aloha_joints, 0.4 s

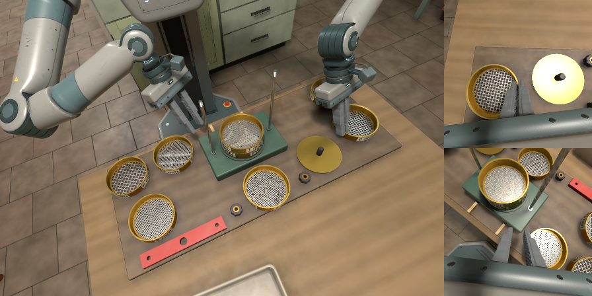R joints 60 31 -70 134 -128 97 55, 497 -54 97, 33 24 -91, 57 -82 -1, 26. L joints 83 55 -102 110 -125 70 81, 648 349 43, 39 12 -91, 28 -96 0, 4. Torso joints 678. Base. Camera 944 -65 644, -53 9 -84, 33 94 -10
[1.452, 0.961, -1.779, 1.926, -2.184, 1.213, 1.415, 0.03, 1.041, 0.549, -1.215, 2.342, -2.227, 1.686, 0.966, 0.20, 0.678, 0.000, 0.000, 0.000]

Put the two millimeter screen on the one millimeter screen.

[1.452, 0.959, -1.780, 1.925, -2.184, 1.215, 1.415, 0.00, 0.982, 0.650, -1.218, 2.377, -2.273, 1.649, 0.950, 0.20, 0.678, 0.000, 0.000, 0.000]
